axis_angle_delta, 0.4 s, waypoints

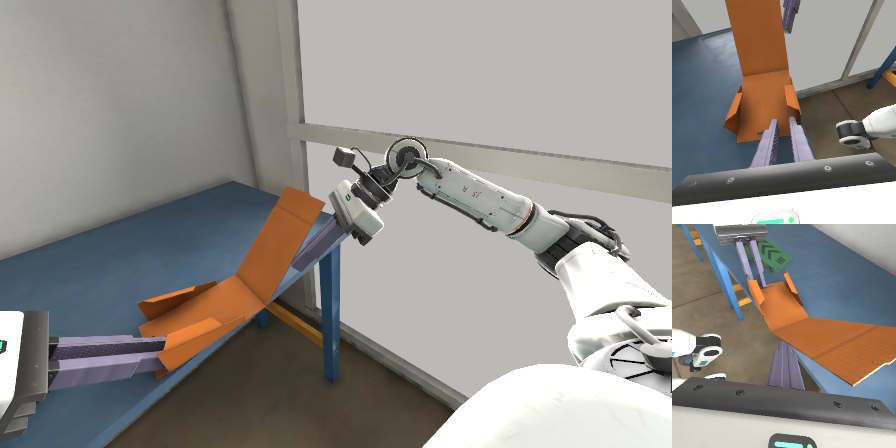R 454 -222 890, 31 63 -71, 90 -44 0, 0. L 465 21 839, 8 -72 -69, -99 -11 0, 20. Base. Camera 139 -56 1187, 67 -53 -52, -62 -78 0

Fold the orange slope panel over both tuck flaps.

right position: -0.2 6.0 2.7; rotation: 0.04 0.00 1.00 10.5
left position: -0.1 0.1 -1.3; rotation: 0.95 0.24 -0.19 1.5
base: 0.1 0.0 0.0
